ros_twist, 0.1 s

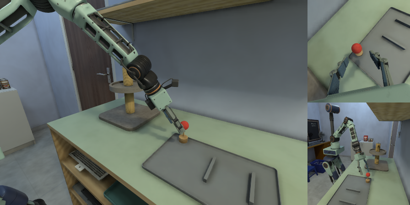R 572 -403 939, 42 -31 -85, -60 -80 0, 81. Base. Camera 96 -641 1232, 75 56 -35, 59 -80 -1

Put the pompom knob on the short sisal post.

twist: {linear: {x: 0.065, y: -0.048, z: -0.130}, angular: {x: 0.05, y: 0.02, z: 0.00}}
gripper: {position: 0.061}
cmd_vel: {linear: {x: 0.000, y: 0.000}, angular: {z: 0.00}}
